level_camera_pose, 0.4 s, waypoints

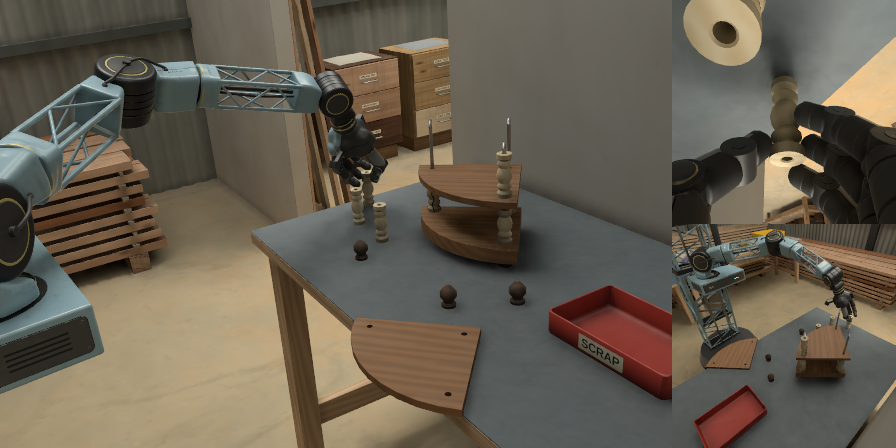R 19 590 1694, 23 87 44, -83 -6 56, 23, tips 0 -22 176, 30 17 177, 0 25 179, -30 16 177. Base. Camera 684, -4 39 92, 99 10 0
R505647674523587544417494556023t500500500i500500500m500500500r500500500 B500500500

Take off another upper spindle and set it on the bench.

R505650674523587545417494556025t500499500i500501500m500501500r500501500
